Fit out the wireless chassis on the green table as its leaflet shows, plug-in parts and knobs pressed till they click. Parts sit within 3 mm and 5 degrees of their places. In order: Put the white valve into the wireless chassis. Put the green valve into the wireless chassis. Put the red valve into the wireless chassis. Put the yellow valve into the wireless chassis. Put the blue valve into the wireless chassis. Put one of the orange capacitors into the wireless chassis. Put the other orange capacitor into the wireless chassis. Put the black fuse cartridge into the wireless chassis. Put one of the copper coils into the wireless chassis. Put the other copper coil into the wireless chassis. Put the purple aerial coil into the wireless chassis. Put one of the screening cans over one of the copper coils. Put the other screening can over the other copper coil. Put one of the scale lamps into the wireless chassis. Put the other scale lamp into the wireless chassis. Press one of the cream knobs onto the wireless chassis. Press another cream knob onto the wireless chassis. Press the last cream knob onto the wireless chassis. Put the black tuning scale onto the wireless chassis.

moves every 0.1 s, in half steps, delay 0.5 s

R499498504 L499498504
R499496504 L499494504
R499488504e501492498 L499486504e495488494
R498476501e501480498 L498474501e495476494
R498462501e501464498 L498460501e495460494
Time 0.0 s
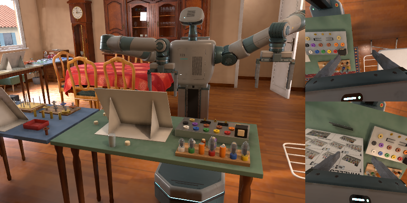C516 R513585582500600500597500474128e438517621 L644569546500600500597500474128e700491610

R497450503e501454498 L497448503e495450494
R499438504e500446500 L499436504e495442496
R499434504e502444501 L499432504e495440496
R499434502e502444499 L499434502e495442496
R499440502e502446499 L499440502e495444496
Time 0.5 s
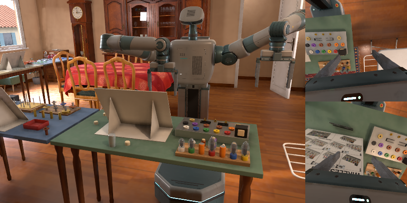C516 R513584582500600500597500474128e438515621 L644567546500600500597500474128e700489610

R499446502e501450498 L499446502e495448494
R499448502e501450498 L499446504e495448494
R499446504e501450498 L497444503e495446494
R499444504e501448498 L497442503e495444494
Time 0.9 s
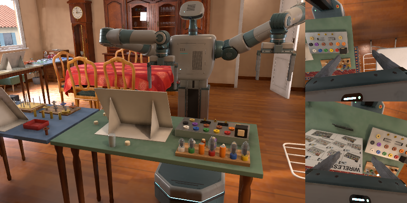C516 R513574582500600500597500474128e438506621 L644558546500600500597500474128e700480610

R499444504e501448498 L497442503e495444494
R497444503e501448498 L499444504e495444494
R498446501e501448498 L499446504e495444494
R498444501e501448498 L499444504e495444494
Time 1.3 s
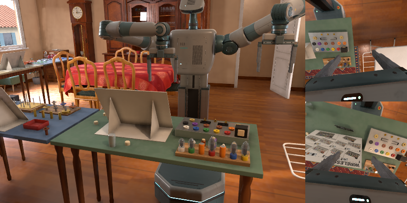C516 R513565582500600500597500474128e438497621 L644548546500600500597501474128e700471610

R499444504e501448498 L499442504e495444494
R499444504e501448498 L499442504e495444494
R499442504e501448498 L499442504e495444494
R499444504e501448498 L499444504e495444494
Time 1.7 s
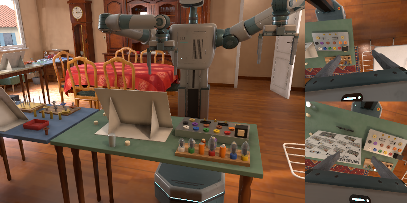C516 R513555582500600500597500474128e438488621 L644539546500600500597500474128e700462610

R499450504e501450498 L497448503e496446493
R499458504e501454498 L498456501e496450491
R498470501e501468498 L498470501e496464491
L499482504
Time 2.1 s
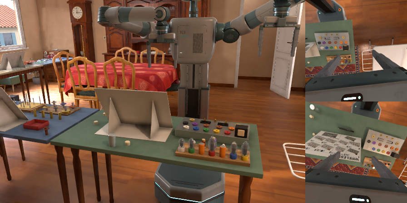C516 R513546582500600500597500474128e438478621 L644529546500600500597500474128e700453610

L499492504
R499496504
R499496504
hold
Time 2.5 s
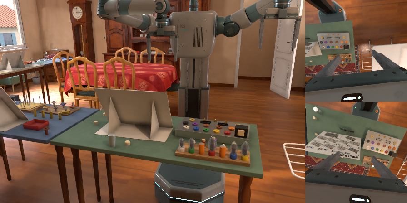C516 R513537582500600500597500474128e438469621 L644521546500600500597500474128e700443610

hold
hold
L501498502
L508498502
L516498503498498499500
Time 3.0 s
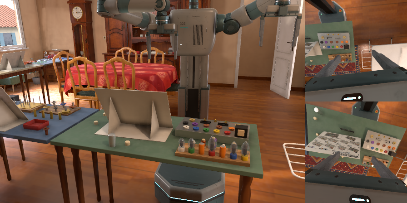C516 R513536582500600500597500474128e438467621 L644519546500600500597500474128e700441610

L525498501498496501500e507500510
L531498501498496501500e511500514
L539500501498494501500e514502517
L546500501496494501500e517506520
L554504501496494501500e521510523
L560506501496492501500e523512528
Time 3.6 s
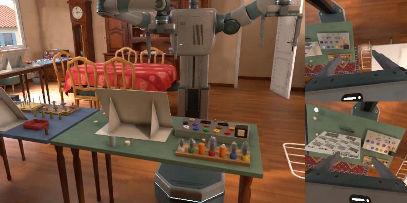C516 R513536582500600500597500474128e438467621 L645519545500600500597500475128e701442610

L565510504496492501500e525516528
L569512505498492501500e528518531
L573516507497492503500e530522532
L575522507497492503500e532526534
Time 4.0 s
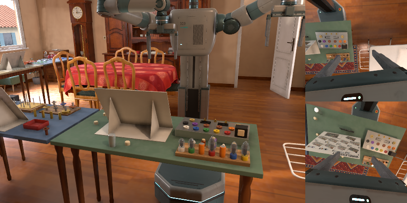C516 R513535582500600500597500474128e438467621 L652519545498600498597501478128e704442614

L576528512497492503500e532532534
L575536513497492503500e532536534
L575542515497494503500e532542534
L570550516498494506500e532548532
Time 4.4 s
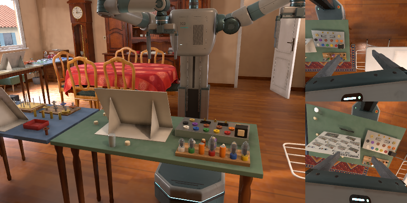C516 R513536582500600500597500474128e438467621 L663521545497600496598502482128e709446620

L565556519500496506500e530552527
L559562519500498506500e528556525
L551570519500500506500
L543578517500502506500e524566517
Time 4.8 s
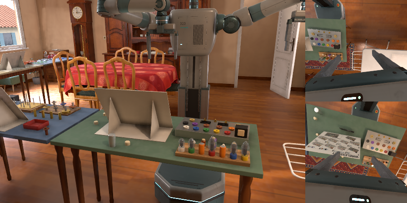C516 R513536582500600500597500474128e438467621 L676526546495600494599505486128e716452627

L533584516502502507500e521572508
L523588515502506507500e518578503
L511590512502508507500e514582496
L500592508502510507500e510586493
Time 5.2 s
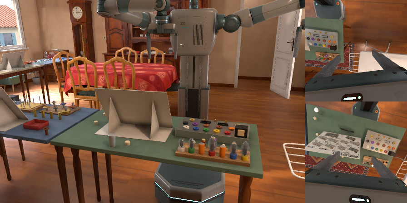C516 R513535582500600500597500474128e438467621 L688536548490599493599509489128e722461633

L486594504502512507500e506588485
L477594502502516507500e501586475
L468592497500518506500e496582470
L460588493501520504500e491580466
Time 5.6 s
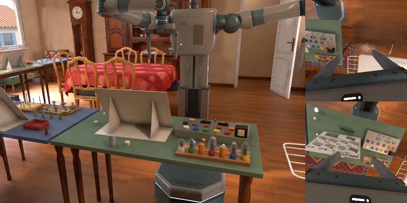C516 R513535582500600500597500474128e438467621 L694550550485599494598514488128e726472636

Re503504497 L453584490501522504500e486574461
L448576487499524502500e482566453
L441572481499526502500e476558445
L436570477498530499500e470556437
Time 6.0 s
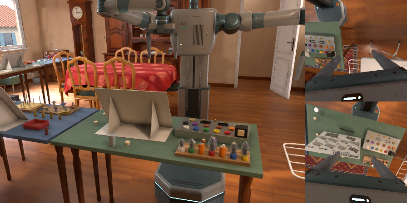C516 R513535582500600500597500474128e438467621 L693566551480598497596519481128e727485635

L436560475498530499500e469548441
L438552476497530497500e469538443
L441544474497528497500e466526438
L443536473495528494500e464520438
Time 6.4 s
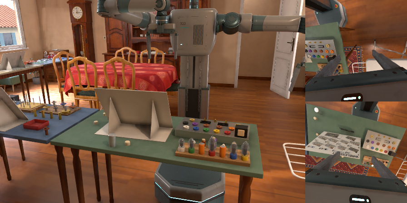C516 R513536582500600500597500474128e438467621 L687581549477597500593521470128e725497630

L448530472496528493500e463514439
L452524472496530493500e463508441
L456518471495528490500e462506443
L461512470495528490500e463502448
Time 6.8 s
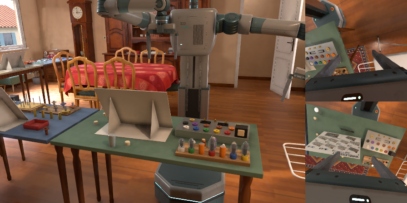C516 R513536582500600500597500474128e438467621 L676593545478597503586521454128e721505620

L465508471495526490500e463496448
L470506473495524490500e464490450
L475502472495522490500e467488455
L479498473495520490500e470484460
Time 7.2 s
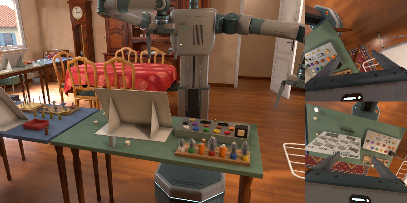C516 R513536582500600500597500474128e438467621 L667599539482598505577517439128e715507610

L482494476495518490500e471486463
L486492477495516490500e474484467
L489492480495516490500e477488472
L490492483496514493500e478486475
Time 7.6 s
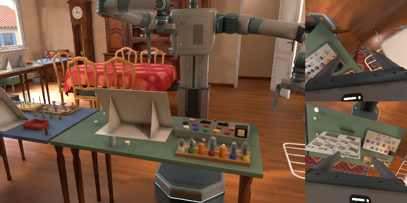C516 R513536582500600500597500474128e438467621 L661601534488599505567511427128e709507602

L492492485498510493500
L495492488497508495500
L496494493497506495500
L497496497
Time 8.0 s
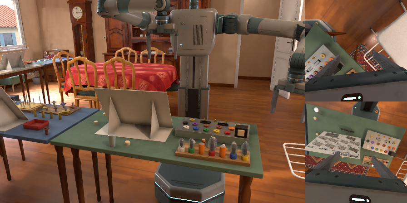C516 R513536582500600500597500474128e438467621 L658601529494600502559505420128e705504596

hold
L498496501
hold
hold
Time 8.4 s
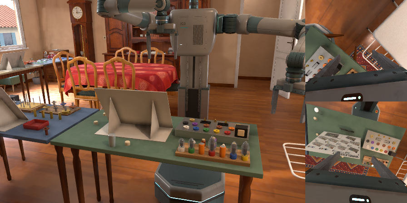C516 R513535582500600500597500474128e438467621 L657600526498600501554502416128e702502592

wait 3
L499496504
L498494506
hold
hold
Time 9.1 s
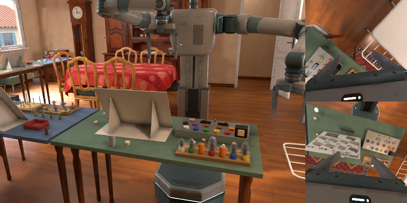C516 R513535582500600500597500474128e438467621 L656600525500600500552500415128e701502592

hold
L498520501501502498460
L498540501501502498460e480512482
L497546503501502498460
L499534504500500500460
L499518504500500500465
hold
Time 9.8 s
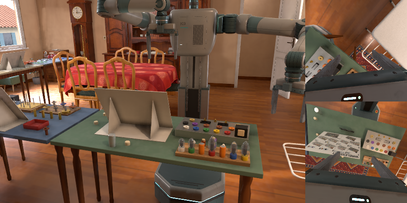C516 R513535582500600500597500474128e438467621 L656599526500600500552500415128e702502592

hold
hold
L499496502
hold
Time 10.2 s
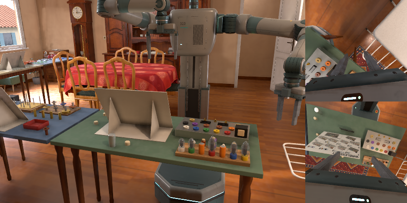C516 R513536582500600500597500474128e438467621 L656606526501600501552500414048e700504590

B501497497
B503488490
L495496503 B505475480
B507463470
B509452461
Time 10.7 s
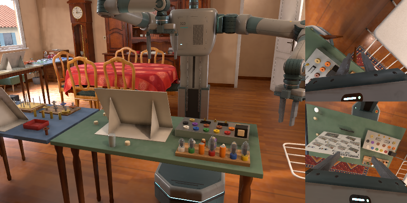C516 R513535582500600500597500474128e438467621 L656607526500600501552500414042e699504590

B511444454
B512439450
B511438448
B511440449
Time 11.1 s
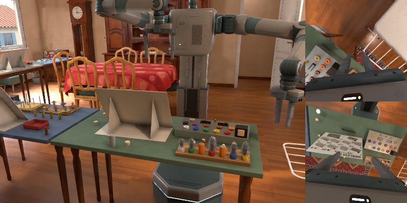C516 R506535584499600500596501471128e430467626 L647608523500600501549501413042e691504587

B510444453
B509451459
B508460466
B506472475
